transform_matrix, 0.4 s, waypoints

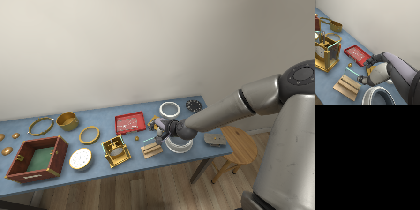R 445 -54 156, 0 38 -92, 98 20 9, 32, tips 12 17 105, 20 61 105, 6 62 105, -8 33 55. Base. Camera 129 -16 691, 66 -12 -74, -18 -98 0
matrix: -0.217 0.976 0.003 0.445 0.901 0.199 0.384 -0.054 0.375 0.086 -0.923 0.156; gripper: 0.032; thumb: 0.012 0.017 0.105; index: 0.020 0.061 0.105; middle: 0.006 0.062 0.105; ring: -0.008 0.033 0.055
base: 0.000 0.000 0.000

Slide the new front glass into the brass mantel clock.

matrix: -0.224 0.974 0.020 0.444 0.899 0.199 0.390 -0.054 0.376 0.105 -0.920 0.136; gripper: 0.021; thumb: 0.012 0.024 0.105; index: 0.020 0.057 0.105; middle: 0.006 0.058 0.105; ring: -0.008 0.033 0.056
